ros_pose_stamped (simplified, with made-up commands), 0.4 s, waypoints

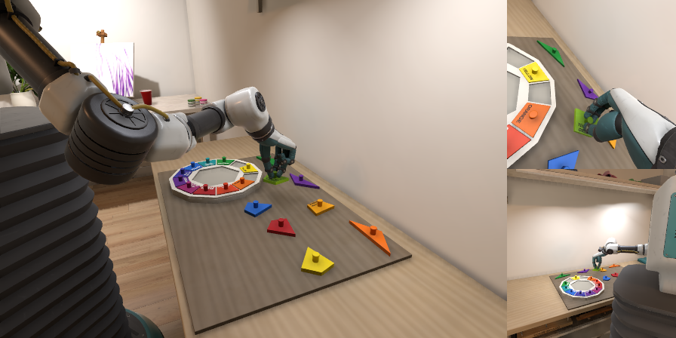R 431 -493 86, 0 1 -100, 95 -31 -1, 5, tips 15 37 125, 24 57 126, 6 56 126, -10 40 64, -21 39 58. Base. Camera -221 -807 407, 80 46 -39, 49 -87 -3
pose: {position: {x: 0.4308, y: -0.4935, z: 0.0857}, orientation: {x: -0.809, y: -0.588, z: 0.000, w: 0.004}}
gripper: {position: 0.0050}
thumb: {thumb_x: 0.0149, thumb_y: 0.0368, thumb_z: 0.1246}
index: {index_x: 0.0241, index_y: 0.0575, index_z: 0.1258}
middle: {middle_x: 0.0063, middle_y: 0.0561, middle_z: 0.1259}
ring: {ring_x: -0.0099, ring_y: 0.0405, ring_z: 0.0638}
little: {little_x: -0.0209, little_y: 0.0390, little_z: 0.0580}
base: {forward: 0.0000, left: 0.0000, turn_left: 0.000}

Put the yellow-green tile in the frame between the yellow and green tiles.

pose: {position: {x: 0.4272, y: -0.4932, z: 0.0876}, orientation: {x: -0.808, y: -0.589, z: -0.002, w: 0.001}}
gripper: {position: 0.0000}
thumb: {thumb_x: 0.0152, thumb_y: 0.0408, thumb_z: 0.1236}
index: {index_x: 0.0237, index_y: 0.0562, index_z: 0.1254}
middle: {middle_x: 0.0062, middle_y: 0.0540, middle_z: 0.1251}
ring: {ring_x: -0.0099, ring_y: 0.0405, ring_z: 0.0640}
little: {little_x: -0.0213, little_y: 0.0391, little_z: 0.0589}
base: {forward: 0.0124, left: -0.0008, turn_left: 0.027}
